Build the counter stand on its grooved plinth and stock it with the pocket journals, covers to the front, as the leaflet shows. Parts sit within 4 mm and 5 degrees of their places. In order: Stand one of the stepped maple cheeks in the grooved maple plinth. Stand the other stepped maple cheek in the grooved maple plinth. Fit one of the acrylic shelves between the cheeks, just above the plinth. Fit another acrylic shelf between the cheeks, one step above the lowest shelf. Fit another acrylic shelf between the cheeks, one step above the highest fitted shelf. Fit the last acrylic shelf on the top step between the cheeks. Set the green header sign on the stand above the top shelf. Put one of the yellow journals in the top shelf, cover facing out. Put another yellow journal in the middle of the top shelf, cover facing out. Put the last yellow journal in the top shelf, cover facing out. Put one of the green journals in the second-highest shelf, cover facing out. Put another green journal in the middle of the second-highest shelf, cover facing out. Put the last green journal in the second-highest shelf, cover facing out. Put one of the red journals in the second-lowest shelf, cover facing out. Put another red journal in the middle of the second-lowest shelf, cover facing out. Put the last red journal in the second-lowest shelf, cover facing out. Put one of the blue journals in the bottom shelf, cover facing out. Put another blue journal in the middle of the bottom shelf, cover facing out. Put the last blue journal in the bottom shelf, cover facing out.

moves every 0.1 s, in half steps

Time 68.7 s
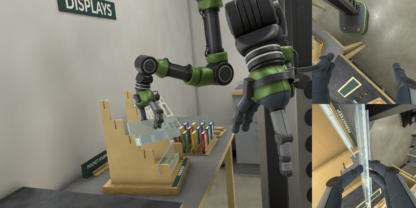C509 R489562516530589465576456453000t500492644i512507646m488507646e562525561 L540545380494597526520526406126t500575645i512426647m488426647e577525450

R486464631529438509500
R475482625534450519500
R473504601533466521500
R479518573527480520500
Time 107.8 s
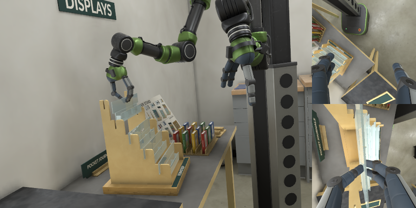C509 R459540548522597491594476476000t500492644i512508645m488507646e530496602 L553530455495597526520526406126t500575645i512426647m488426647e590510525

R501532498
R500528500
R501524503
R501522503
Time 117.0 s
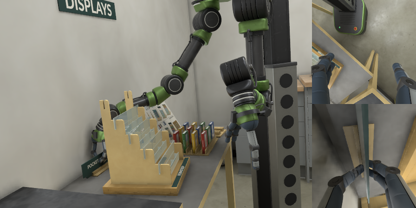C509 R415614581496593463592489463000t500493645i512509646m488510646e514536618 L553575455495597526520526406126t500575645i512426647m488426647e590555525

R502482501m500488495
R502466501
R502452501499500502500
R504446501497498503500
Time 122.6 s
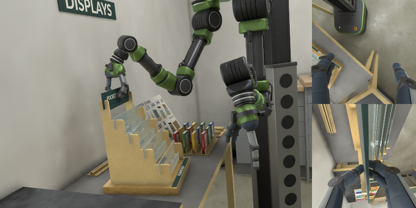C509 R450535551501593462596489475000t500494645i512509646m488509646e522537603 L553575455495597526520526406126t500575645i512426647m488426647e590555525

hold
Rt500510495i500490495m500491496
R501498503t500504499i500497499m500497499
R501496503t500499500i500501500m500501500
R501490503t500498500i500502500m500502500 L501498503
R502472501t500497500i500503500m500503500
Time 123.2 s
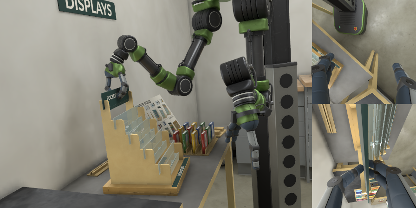C509 R450535551501593462596489475003t500491645i512511646m488511646e522537603 L553575455495597526520526406126t500575645i512426647m488426647e590555525

R502450501t500496500i500504500m500504500
R502426501t500487500i500512500m500512500
R505416504t500486500
R522422510505498510500t500489500
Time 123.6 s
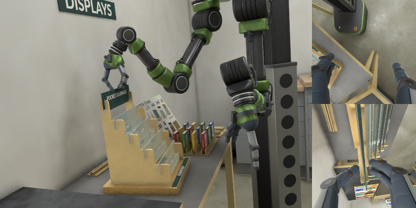C509 R451524551501593462596489475026t500478646i512521646m488522646e518533600 L553575455495597526520526406126t500575645i512426647m488426647e590555525

R545442517512496519500i500504500
R581474530517494528500
R609502540519494530500
R627528549519496528500
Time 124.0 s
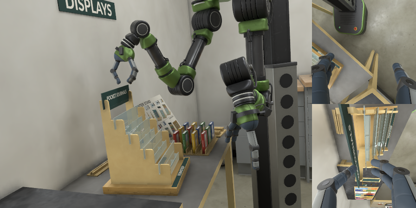C509 R462520555488595470597505478032t500475646i512524646m488524646e524536599 L553575455495597526520526406126t500575645i512426647m488426647e590555525

R631546555519496524500
R625564561519498518500
R615578564518498509500
R600592565517502500500
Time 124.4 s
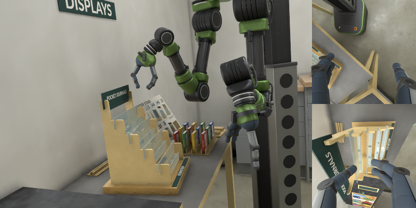C509 R481530564479596479597517480032t500475646i512524646m488524646e543548607 L553575455495597526520526406126t500575645i512426647m488426647e590555525

R589602565516504491500
R583608565516510485500
R580610566516514480500
R584606567515518478500
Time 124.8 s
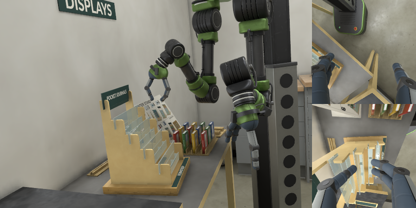C509 R494547574486598489596511476032t500475646i512524646m488524646e558554622 L553575455495597526520526406126t500575645i512426647m488426647e590555525

R590600567515518476500
R596594570515520478500
R600592571512518479500
R600588571509516482500
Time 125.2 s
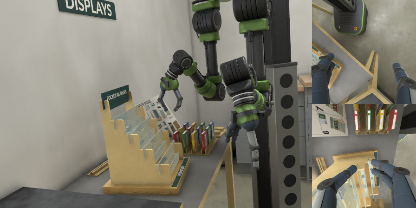C509 R509563585497600497594502467032t500475646i512524646m488524646e570555636 L553575455495597526520526406126t500575645i512426647m488426647e590555525

R601588574507514486500
R599586577504510489500
R597588578503508491500
R591590576500504494500
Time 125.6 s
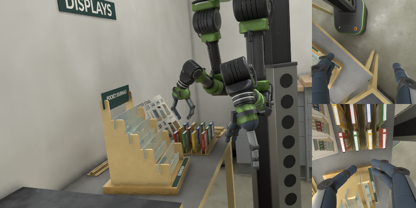C509 R525577597503600500592497461032t500475646i512524646m488524646e583551655 L553575456495597526520526406126t500575645i512426647m488426647e590555525

R582592571
R563584555499498497500
R544572537496498499500
R524548522
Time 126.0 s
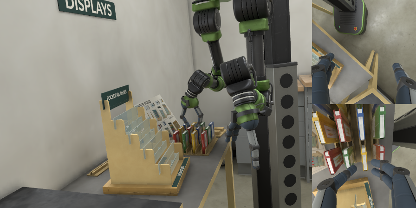C509 R534588605504600499592496462032t500475646i512524646m488524646e591543672 L553575456494597525520526405126t500575645i512426647m488426647e590555525

hold
hold
hold
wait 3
R499500497
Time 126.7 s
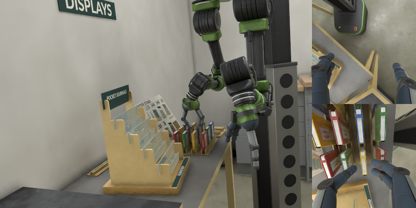C509 R535592606504600498592495462032t500475646i512524646m488524646e593541675 L553575456495597525520526405126t500575645i512426647m488426647e590555525

hold
hold
hold
hold
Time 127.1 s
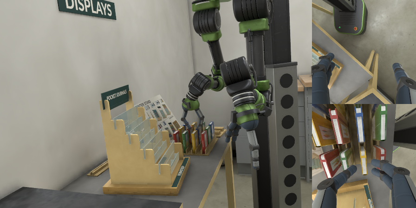C509 R535592606504600498592495462032t500475646i512524646m488524646e593542674 L553575456495597525520526405126t500575645i512426647m488426647e590555525

R501518498502500501500t500504500i500496500m500496500
R501536498t500505500
R501548498t500505500i500496500m500496500
R500546500t500505500i500496500m500495500
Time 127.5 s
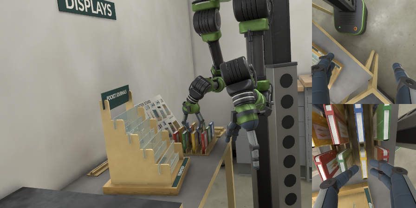C509 R535597606504600499592496462023t500480646i512520646m488520646e592542674 L553575456495597525520526405126t500575645i512426647m488426647e590555525

R500532500t500505500i500496500
Rt500505500i500496500m500495500
Rt500505500i500496500m500495500
Rt500505500i500496500m500495500
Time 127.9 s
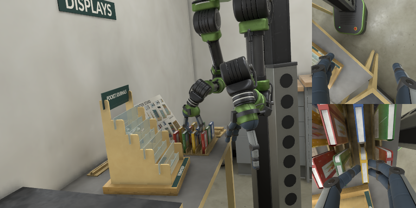C509 R535600606504600499592496462012t500486646i512515646m488515647e592542674 L553575456495597525520526405126t500575645i512426647m488426647e590555525

Rt500501500i500496500m500500501
Rt500502499i500499500m500498500
Rt500507497i500496498m500495498
R502498501t500511495i500494497m500492496
R502480501t500511495i500493497m500491496
R502456501i500492498
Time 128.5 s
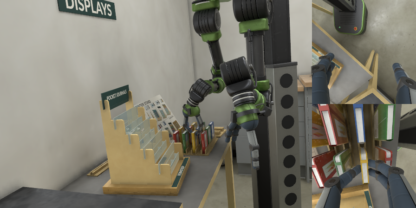C509 R535599606504600499592496462009t500488645i512514646m488514646e592542674 L553575456495597525520526405126t500575645i512426647m488426647e590555525

R499434497501498503500t500510496i500492497
R497422490503494503500
R486414463505486504500
R474412433508478507500
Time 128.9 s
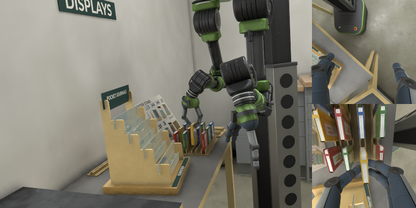C509 R534587603502600500594498466009t500488645i512514646m488514646e590543673 L553575456494597525520526405126t500575645i512426647m488426647e590555525

R460412406509472510500
R453414391510470512500
R449416385510472512500
R448418382508474514500
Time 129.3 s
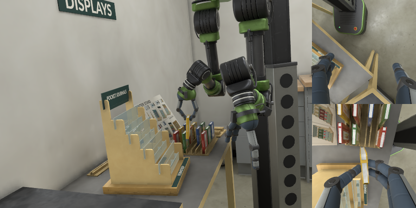C509 R526573586495600506598506481009t500488645i512514646m488514646e578552656 L553575456495597525520526405126t500575645i512426647m488426647e590555525

R443420383504478512500
R440422386501482513500
R431420391498488512500
R426420396494494511500
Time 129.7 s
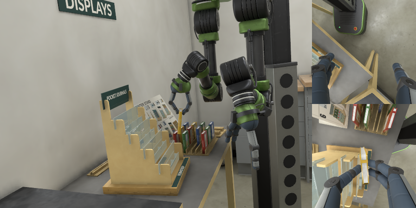C509 R517563570489599507599512490009t500488645i512514646m488514646e568555633 L553575455495597525520526405126t500575645i512426647m488426647e590555525

R418416404495502509500
R413414412495506509500
R410412415499510508500
R407414417503510510500
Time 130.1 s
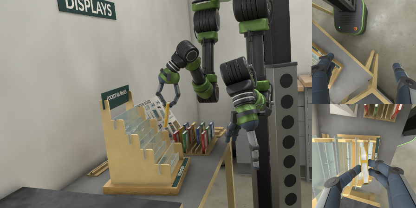C509 R502548553485599505598516487009t500488645i512514646m488514646e558552611 L553575455495597525520526405126t500575645i512426647m488426647e590555525

R406420414505510508500
R402428413508512507500
R399436409506512507500
R396444406504512506500
